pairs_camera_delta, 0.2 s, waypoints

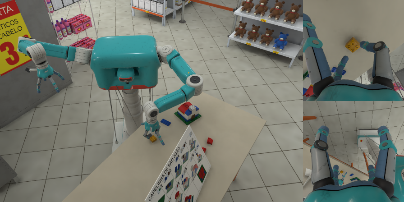R -558 -90 1276, 4 71 70, 69 -52 50, 126, tips 0 -73 123, 72 0 123, 0 72 123, -72 0 123. L 6 199 1349, 4 72 69, -78 46 -43, 43, tips 0 28 123, 96 0 109, 0 -28 123, -96 0 109. Base. Camera 1137, -3 -71 -70

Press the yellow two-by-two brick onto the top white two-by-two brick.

R: position x=+0 y=-1 z=+0 rotation rx=+0.0 ry=-0.1 rz=-0.1 index index_x=+0 index_y=+0 index_z=+0 middle middle_x=+0 middle_y=+0 middle_z=+0 ring ring_x=+0 ring_y=+0 ring_z=+0 | L: position x=+5 y=+11 z=+10 rotation rx=-0.1 ry=-0.2 rz=-0.1 grip=-1 thumb thumb_x=+0 thumb_y=+0 thumb_z=+0 index index_x=+0 index_y=+0 index_z=+0 middle middle_x=+0 middle_y=+0 middle_z=-1 ring ring_x=+0 ring_y=+0 ring_z=+1 | base forward=+0 left=+0 turn_left=+0.0
